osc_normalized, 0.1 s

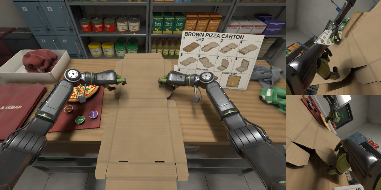R 635 -124 49, 45 40 -80, 7 88 48, 26, tips 19 18 106, 16 75 107, 6 44 74, -10 40 66, -21 39 60. L 591 119 84, 36 -44 -82, -3 87 -49, 26, tips 17 -18 106, 17 -75 107, 6 -44 74, -10 -40 66, -22 -39 60. Base. Head 0 49. Camera 102 0 577, 66 0 -75, 0 -100 0

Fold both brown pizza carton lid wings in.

[0.000, 0.000, 0.000, 0.000, 0.000, 0.000, 0.46, 0.000, 0.000, 0.000, 0.000, 0.000, 0.000, 0.000, 0.000, 0.000, 0.000, 0.000, 0.000, 0.000, 0.000, 0.000, 0.084, 0.070, 0.011, -0.021, -0.044, 0.020, 0.46, 0.000, 0.000, 0.000, 0.000, 0.000, 0.000, 0.000, 0.000, 0.000, 0.000, 0.000, 0.000, 0.000, 0.000, 0.000, 0.000, 0.000, 0.000, 0.000, 0.000]
